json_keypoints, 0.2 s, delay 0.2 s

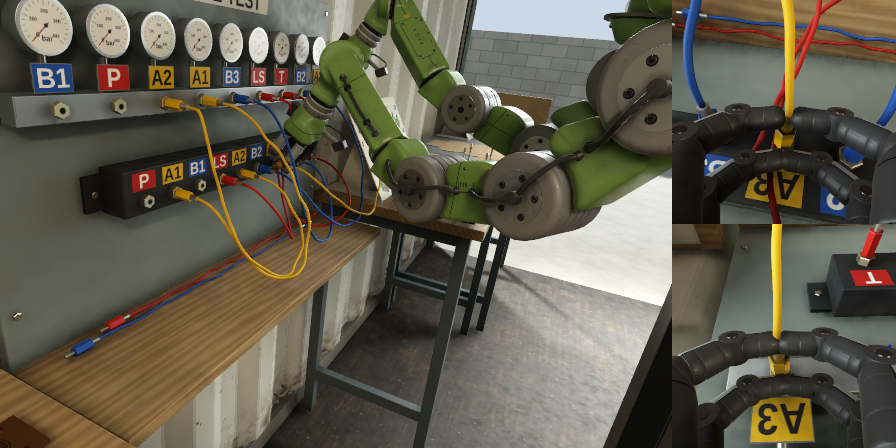R 684 -334 351, 52 1 -85, 0 100 1, 0, tips 19 -8 128, 18 3 129, -18 5 132, -18 -4 132. L 668 -113 212, 51 -13 -85, 0 99 -16, 2, tips 18 11 129, 18 -7 130, -18 -6 133, -18 5 133. Base. Camera 176 708 452, 37 -86 -36, -90 -43 10
{"right": {"points": [621.2, -334.9, 453.6, 683.9, -344.1, 351.2, 683.8, -324.1, 351.3], "thumb": [18.6, -8.3, 128.4], "index": [18.4, 3.3, 128.7], "middle": [-18.4, 4.9, 132.4], "ring": [-18.4, -4.3, 132.1]}, "left": {"points": [606.1, -96.5, 313.9, 667.6, -101.7, 210.4, 667.7, -123.4, 213.8], "thumb": [18.4, 11.2, 129.4], "index": [18.4, -6.8, 130.4], "middle": [-18.4, -5.6, 133.4], "ring": [-18.4, 5.0, 132.9]}, "base": [0.0, 0.0, 0.000]}

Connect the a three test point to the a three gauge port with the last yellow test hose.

{"right": {"points": [635.4, -333.7, 447.2, 697.6, -343.6, 344.6, 697.7, -323.6, 344.7], "thumb": [18.5, 8.8, 116.4], "index": [18.4, -22.4, 108.1], "middle": [-18.4, -26.0, 103.7], "ring": [-18.4, 26.4, 104.3]}, "left": {"points": [623.4, -92.7, 310.4, 685.5, -98.4, 207.3, 685.5, -118.1, 210.4], "thumb": [18.4, 5.2, 127.4], "index": [18.4, 4.7, 124.8], "middle": [-18.4, 8.4, 124.4], "ring": [-18.4, -8.8, 124.0]}}
